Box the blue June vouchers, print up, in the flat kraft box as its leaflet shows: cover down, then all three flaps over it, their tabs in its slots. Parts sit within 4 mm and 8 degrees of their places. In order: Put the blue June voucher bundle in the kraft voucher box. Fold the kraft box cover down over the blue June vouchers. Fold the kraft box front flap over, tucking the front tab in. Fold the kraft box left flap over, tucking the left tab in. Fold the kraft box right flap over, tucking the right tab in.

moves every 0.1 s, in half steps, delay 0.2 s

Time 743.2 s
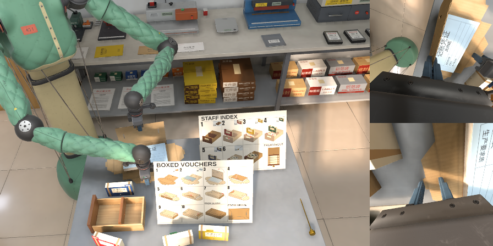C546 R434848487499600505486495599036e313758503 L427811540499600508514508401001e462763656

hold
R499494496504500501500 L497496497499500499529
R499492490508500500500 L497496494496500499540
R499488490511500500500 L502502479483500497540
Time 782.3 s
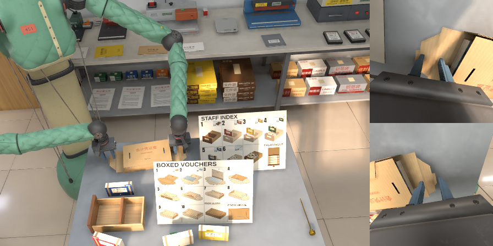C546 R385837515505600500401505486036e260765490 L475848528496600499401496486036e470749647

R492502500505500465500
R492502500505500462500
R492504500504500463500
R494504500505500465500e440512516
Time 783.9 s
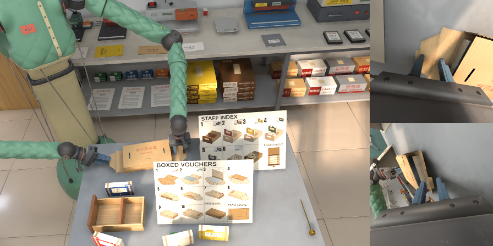C546 R384842515581557511443582492026e218776505 L475848528496600499401496486036e470749647

R508474503500500500492e511496492
R511470503
R517468503500500500496
R520470503
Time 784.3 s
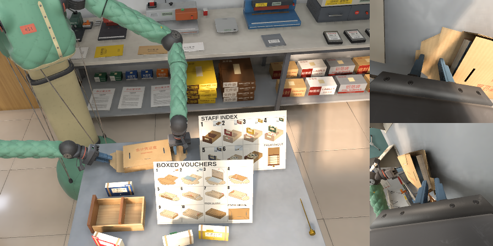C546 R386839515581557511443582492018e220776504 L475848528496600500401496486036e470749647

R521474505
R514484506
hold
hold
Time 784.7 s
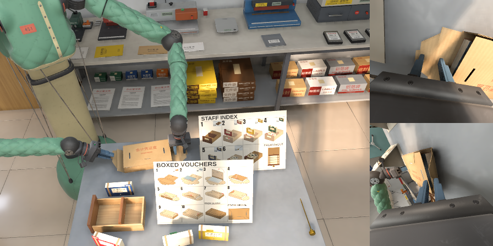C546 R391833516581557511443582492014e222776503 L475848528496600500401496486036e470749647

hold
hold
hold
hold
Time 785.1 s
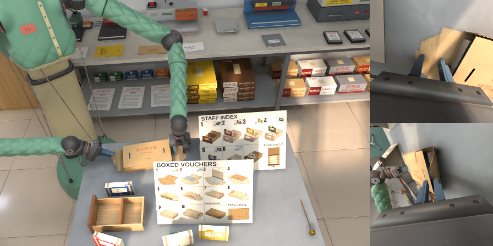C546 R391832516581557511443582492014e223776504 L475848528496600500401496486036e470749647

hold
hold
R501498501
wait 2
R499498501
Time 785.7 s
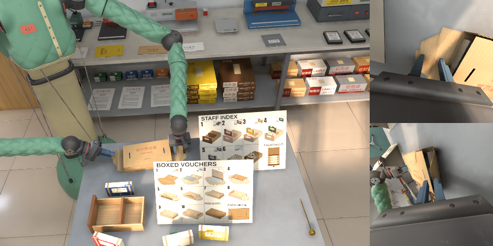C546 R391832516581557511443582492014e223776504 L475848528496600499401496486036e470749647

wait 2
R496496501
R493494501
R493494501
R494498500500500500486
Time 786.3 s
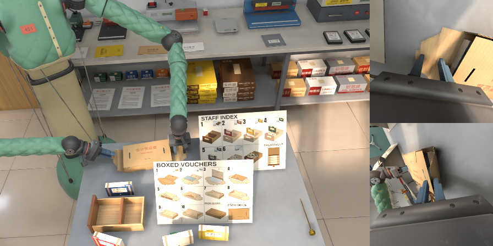C546 R391832516581557511443582492014e223776504 L475848528496600500401496486036e470749647

R494504500
R492508500
R493506501
hold
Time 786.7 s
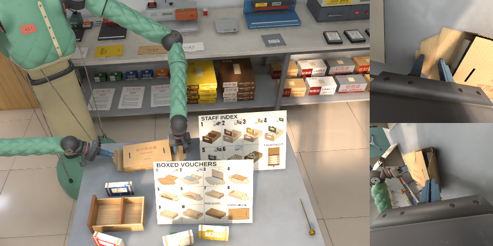C546 R390832516581558511443582492001e222776504 L475848528496600499401496486036e470749647

hold
hold
hold
hold
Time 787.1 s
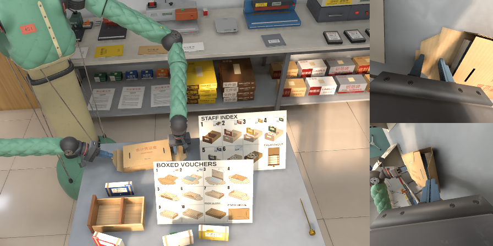C546 R389833516581557511443582492001e221776504 L475848528496600500401496486036e470749647

hold
R496504501498500516500e520490483
R489508500495500532500
R486510500494500539500
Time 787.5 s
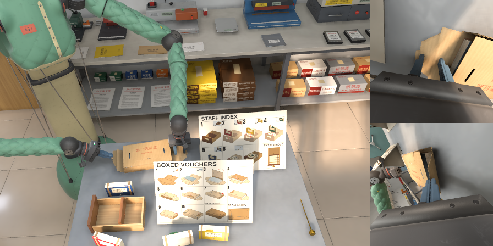C546 R389833516581558511443582492001e221776504 L475848528496600500401496486036e470749647

R486514500494500539500
R486518500495500538500e553482471
R487518498494500539500
R489520500494500539500
